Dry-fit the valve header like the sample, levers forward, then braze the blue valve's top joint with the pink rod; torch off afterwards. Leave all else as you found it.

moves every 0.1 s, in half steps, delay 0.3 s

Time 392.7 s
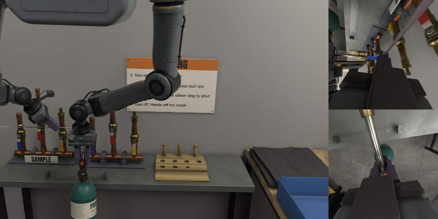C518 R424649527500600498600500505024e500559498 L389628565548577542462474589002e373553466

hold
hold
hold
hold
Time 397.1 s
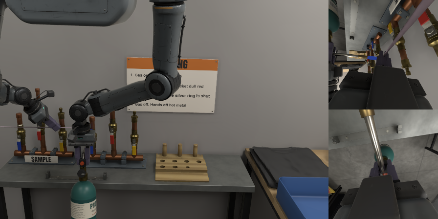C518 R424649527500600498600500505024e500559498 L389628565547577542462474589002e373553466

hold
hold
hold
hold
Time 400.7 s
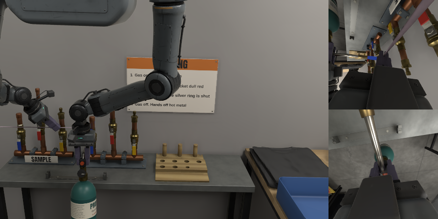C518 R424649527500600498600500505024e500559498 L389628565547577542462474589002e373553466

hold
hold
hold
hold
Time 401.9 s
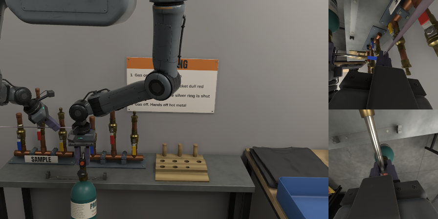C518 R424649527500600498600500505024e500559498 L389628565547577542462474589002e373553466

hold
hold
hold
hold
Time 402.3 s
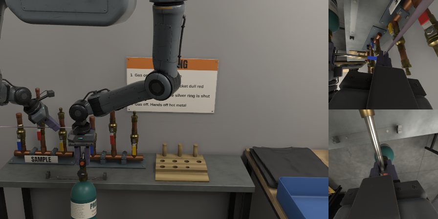C518 R424649527500600498600500505024e500559498 L389628565547577542462474589002e373553466

hold
hold
hold
hold
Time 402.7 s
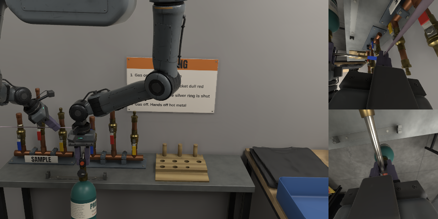C518 R424649527500600498600500505024e500559498 L389628565547577542462474589002e373553466

hold
hold
hold
hold
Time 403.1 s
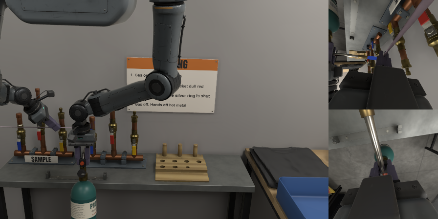C518 R424649527500600498600500505024e500559498 L389628565547577542462474589002e373553466

hold
hold
hold
hold
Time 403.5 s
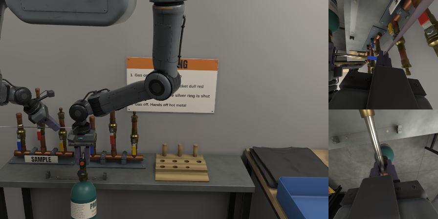C518 R424649527500600498600500505024e500559498 L389628565547577542462474589002e373553466

hold
hold
hold
hold
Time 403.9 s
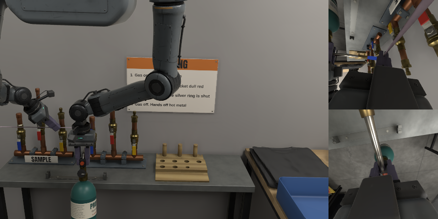C518 R424649527500600498600500505024e500559498 L389628565547577542462474589002e373553466

hold
hold
hold
hold
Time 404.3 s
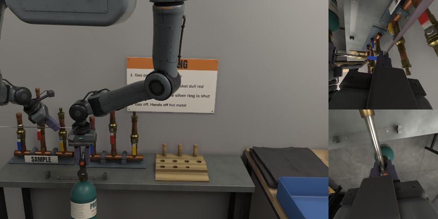C518 R424649527500600498600500505024e500559498 L389628565547577542462474589002e373553466

hold
hold
hold
hold
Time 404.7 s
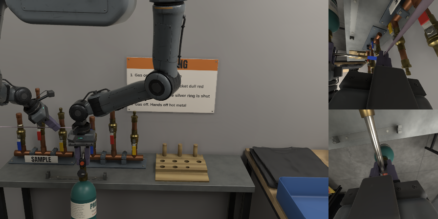C518 R424649527500600498600500505024e500559498 L389628565547577542462474589002e373553466

hold
hold
hold
hold
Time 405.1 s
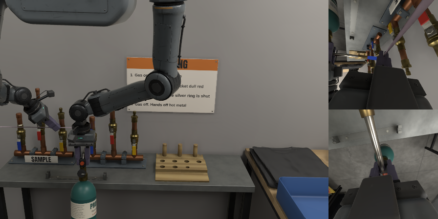C518 R424649527500600498600500505024e500559498 L389628565547577542462474589002e373553466

hold
hold
hold
hold
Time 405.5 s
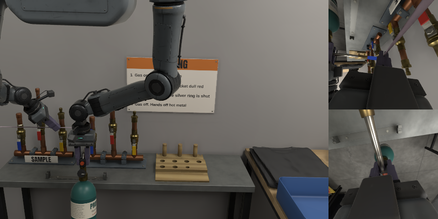C518 R424649527500600498600500505024e500559498 L389628565547577542462474589002e373553466

hold
hold
hold
hold
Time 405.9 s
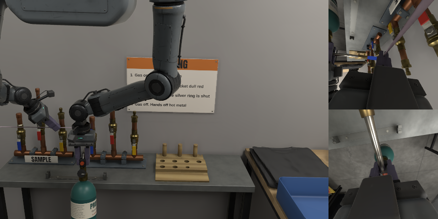C518 R424649527500600498600500505024e500559498 L389628565547577542462474589002e373553466

hold
hold
hold
hold
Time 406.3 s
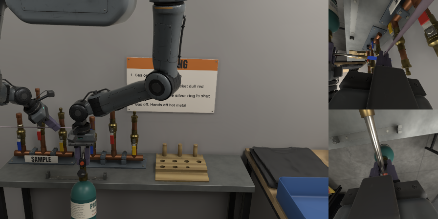C518 R424649527500600498600500505024e500559498 L389628565547577542462474589002e373553466

hold
hold
hold
hold
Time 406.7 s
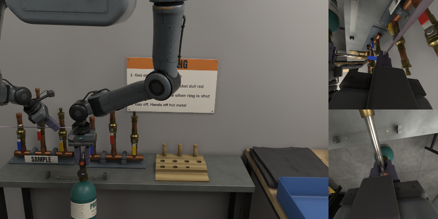C518 R424649527500600498600500505024e500559498 L389628565547577542462474589002e373553466

hold
hold
hold
hold
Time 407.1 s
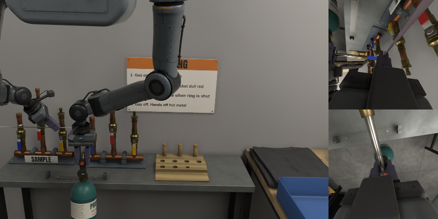C518 R424649527500600498600500505024e500559498 L389628565547577542462474589002e373553466

hold
hold
hold
hold
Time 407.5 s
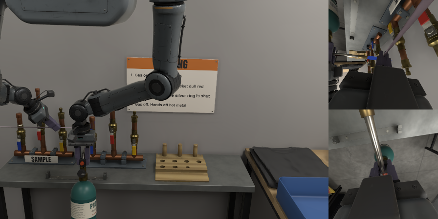C518 R424649527500600498600500505024e500559498 L389628565547577542462474589002e373553466

hold
hold
hold
hold
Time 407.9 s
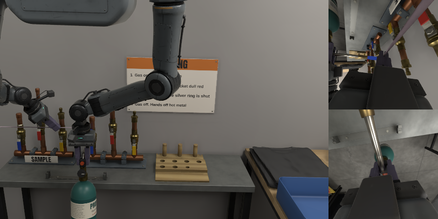C518 R424649527500600498600500505024e500559498 L389628565547577542462474589002e373553466

hold
hold
hold
hold
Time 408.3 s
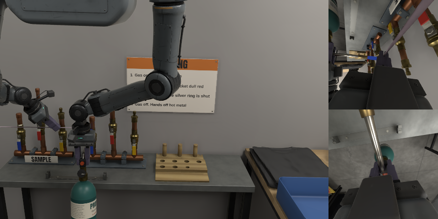C518 R424649527500600498600500505024e500559498 L389628565547577542462474589002e373553466

hold
hold
hold
hold
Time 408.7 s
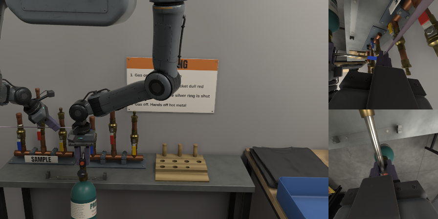C518 R424649527500600498600500505024e500559498 L389628565547577542462474589002e373553466

hold
hold
hold
hold
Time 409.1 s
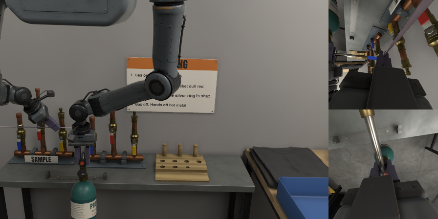C518 R424649527500600498600500505024e500559498 L389628565547577542462474589002e373553466

hold
hold
hold
hold
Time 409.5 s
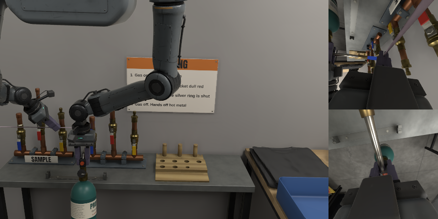C518 R424649527500600498600500505024e500559498 L389628565547577542462474589002e373553466

hold
hold
hold
hold
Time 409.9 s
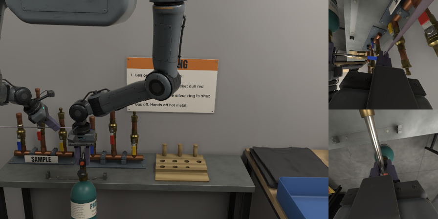C518 R424649527500600498600500505024e500559498 L389628565547577542462474589002e373553466

hold
hold
hold
hold
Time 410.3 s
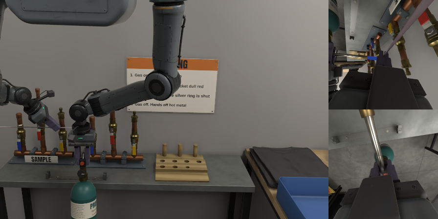C518 R424649527500600498600500505024e500559498 L389628565547577542462474589002e373553466

hold
hold
hold
hold
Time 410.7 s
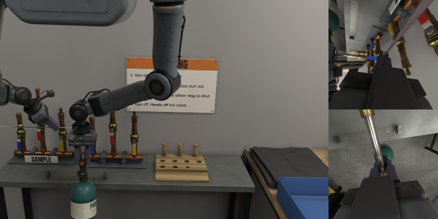C518 R424649527500600498600500505024e500559498 L389628565547577542462474589002e373553466

hold
hold
hold
hold
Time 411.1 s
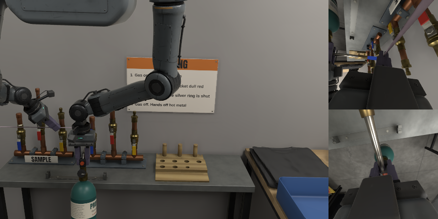C518 R424649527500600498600500505024e500559498 L389628565547577542462474589002e373553466

hold
hold
hold
hold
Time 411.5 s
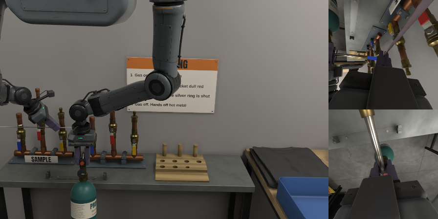C518 R424649527500600498600500505024e500559498 L389628565547577542462474589002e373553466

hold
hold
hold
hold
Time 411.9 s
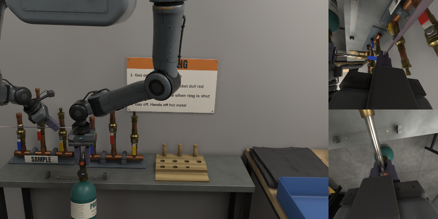C518 R424649527500600498600500505024e500559498 L389628565547577542462474589002e373553466

hold
hold
hold
hold
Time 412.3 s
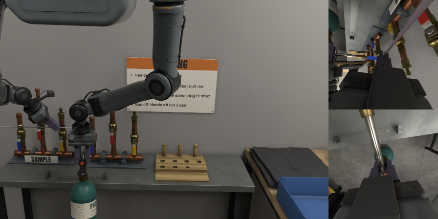C518 R424649527500600498600500505024e500559498 L389628565547577542462474589002e373553466

hold
hold
hold
hold
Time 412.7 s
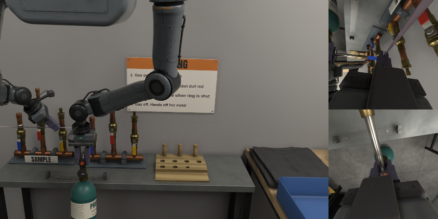C518 R424649527500600498600500505024e500559498 L389628565547577542462474589002e373553466

hold
hold
hold
hold
